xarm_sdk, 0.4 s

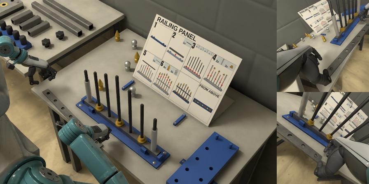R 423 -50 24, 1 8 -100, 99 -11 0, 24, tips 17 20 106, 17 74 107, 6 44 74. L 466 325 61, -11 -23 -97, -91 41 1, 24, tips 16 -20 107, 16 -74 107, 6 -44 74. Base. Camera -40 -687 1117, 51 47 -73, 68 -74 0
right.set_servo_cartesian([422.8, -50.5, 23.9, -179.9, -4.9, 83.9])
right.set_gripper_position(214)
right.move_thumb(16.9, 19.6, 106.4)
right.move_index(16.6, 73.9, 107.3)
right.move_middle(6.2, 43.6, 74.3)
left.set_servo_cartesian([465.7, 325.1, 60.9, 179.6, -14.9, -113.9])
left.set_gripper_position(214)
left.move_thumb(16.4, -19.9, 106.5)
left.move_index(16.5, -74.1, 107.5)
left.move_middle(6.3, -44.0, 73.8)
base.move(0.0, 0.0, 0.0)

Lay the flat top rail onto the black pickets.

right.set_servo_cartesian([423.2, -49.9, 22.6, -180.0, -4.9, 84.1])
right.set_gripper_position(215)
right.move_thumb(17.0, 19.3, 106.5)
right.move_index(16.6, 74.1, 107.4)
right.move_middle(6.2, 43.7, 74.4)
left.set_servo_cartesian([463.4, 327.4, 32.3, 179.7, -15.0, -98.4])
left.set_gripper_position(211)
left.move_thumb(16.5, -20.5, 106.1)
left.move_index(16.5, -73.7, 108.1)
left.move_middle(6.3, -44.3, 73.1)
base.move(0.1, 0.0, 0.0)
